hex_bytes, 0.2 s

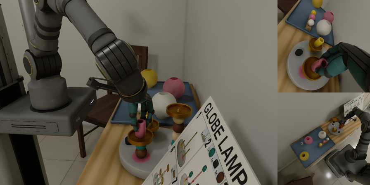R -4 278 465, -5 100 -1, 56 4 83, 20, tips 13 22 104, 17 55 106, 3 54 105. Base. Camera 410, -1 38 93, 100 3 0

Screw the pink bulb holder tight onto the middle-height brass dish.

7FE8018047F980989DEF5800800800800800800800800800800800800
